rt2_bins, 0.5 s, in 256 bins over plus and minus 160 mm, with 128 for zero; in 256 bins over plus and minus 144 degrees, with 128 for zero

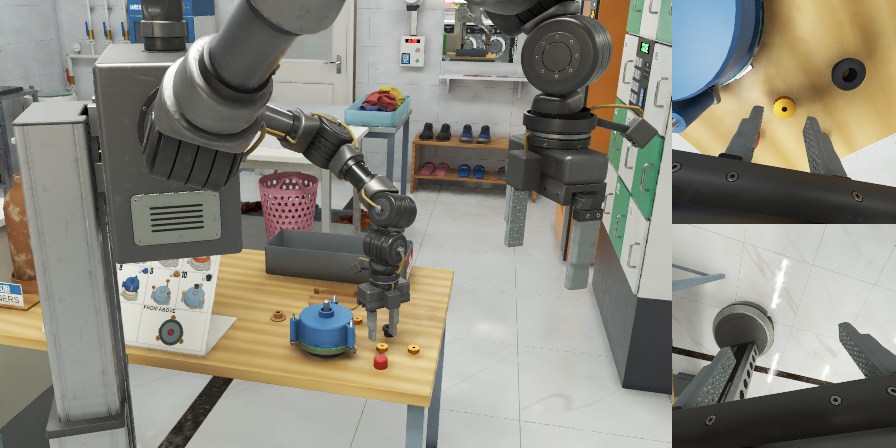R 416 -478 505, 0 0 -100, 0 -100 0, 110. L 482 192 50, 0 0 -100, 97 23 0, 43. Base. Camera 30 -1045 765, 25 91 -33, 96 -26 1

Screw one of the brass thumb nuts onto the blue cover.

0 128 128 128 128 128 128 0 129 128 104 128 128 128 163 128 128 128
